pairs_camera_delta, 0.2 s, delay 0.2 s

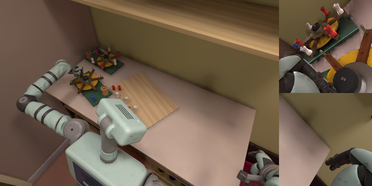R 374 252 533, 2 61 79, 53 -68 51, 81, tips 13 -10 103, 18 89 104, 3 90 105. L -423 -123 1158, 3 61 79, -32 76 -57, 0, tips 12 -28 102, 18 -33 102, 4 -32 100. Base. Camera 919, -3 -61 -79

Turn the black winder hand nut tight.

R: position x=+1 y=+0 z=+0 | L: position x=+3 y=+0 z=-2 rotation rx=-0.1 ry=+0.9 rz=+1.1 grip=+4 thumb thumb_x=+0 thumb_y=+11 thumb_z=+2 index index_x=+2 index_y=-8 index_z=+3 middle middle_x=+1 middle_y=-8 middle_z=+5 | base forward=+0 left=+0 turn_left=+0.0
